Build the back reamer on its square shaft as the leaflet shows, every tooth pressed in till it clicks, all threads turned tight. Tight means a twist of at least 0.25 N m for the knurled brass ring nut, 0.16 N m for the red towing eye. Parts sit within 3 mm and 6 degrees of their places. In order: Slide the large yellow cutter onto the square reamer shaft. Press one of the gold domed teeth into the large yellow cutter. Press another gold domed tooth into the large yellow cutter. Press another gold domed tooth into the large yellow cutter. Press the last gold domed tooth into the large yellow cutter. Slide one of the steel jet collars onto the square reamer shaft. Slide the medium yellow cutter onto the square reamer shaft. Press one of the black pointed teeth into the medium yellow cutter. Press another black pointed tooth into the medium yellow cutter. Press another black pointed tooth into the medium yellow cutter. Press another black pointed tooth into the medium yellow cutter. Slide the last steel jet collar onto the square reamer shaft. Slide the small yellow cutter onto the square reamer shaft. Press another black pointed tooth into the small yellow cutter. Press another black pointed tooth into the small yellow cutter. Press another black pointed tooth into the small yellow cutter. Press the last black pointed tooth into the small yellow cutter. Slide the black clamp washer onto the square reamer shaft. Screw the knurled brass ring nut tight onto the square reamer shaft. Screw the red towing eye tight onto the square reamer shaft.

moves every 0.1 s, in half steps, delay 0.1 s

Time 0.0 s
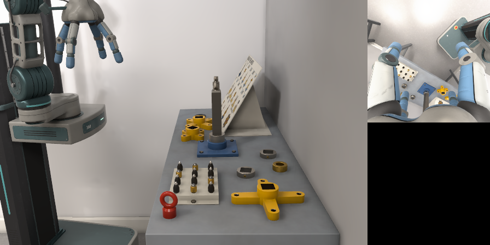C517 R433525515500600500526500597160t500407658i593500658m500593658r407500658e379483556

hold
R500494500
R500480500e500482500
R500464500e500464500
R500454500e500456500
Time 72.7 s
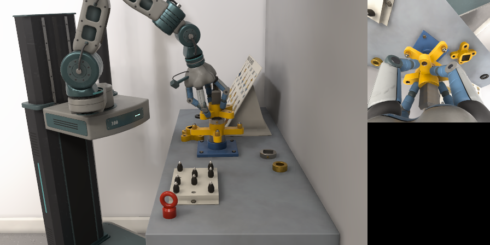C517 R520577558525595519520476595068t500459655i516500655m500546657r455500656e446473538

R503502502i461503470r554503468
R503498502i461503470r554503468
Ri461503470m500445466r554503468
Ri461503470r554503468
Ri461503471r554503468
R503500502501502498500t500516495i478502488m500468488r531502489
R503498502t500501500i500500499m500500501r501500500
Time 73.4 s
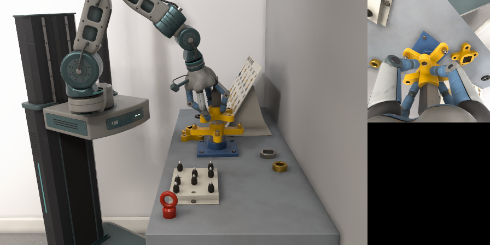C517 R520579558525595519520476595068t500459655i516500655m500546657r455500656e447473538

Rt500498500i502500500m500502500r498500500
Rt500496500i505500501m500504500r496500500
Rt500490500i518500501m500508499r490500500
Rt500488501i535500501m500509499r489500500
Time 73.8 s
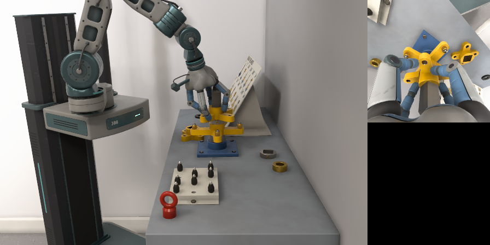C517 R521578558526595519520476595075t500456656i519500655m500550658r452500657e447473538

Ri536500501m500505500r493500501
Rt500499501i521500501m500498500r500500501
R498496499i507500501r505500501
R495482496m500496500r505500500
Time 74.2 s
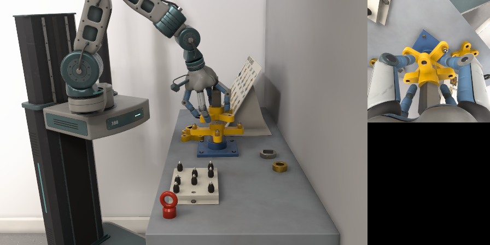C517 R520578559526595519520476595093t500445657i553500657m500556657r443500657e447473538

R489470492t500505501i494500501m500495500r505500500
R473466486t500512500i488500500m500488500r512500499
R459472475t500512500i488500500m500488500r512500500
R450490454t500512500i488500500m500488500r512500500
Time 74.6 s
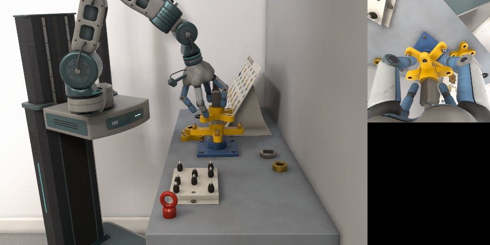C517 R518573557526595519520476595079t500452658i549500658m500550657r450500658e441472537

R449510431t500512500i488500500m500488500r512500500
R464528413t500512500i488500500m500488500r512500500
R486536406500504503500t500512500i487500500m500488500r512500500
R504544406499506504500t500510500i488500500m500488500r512500500
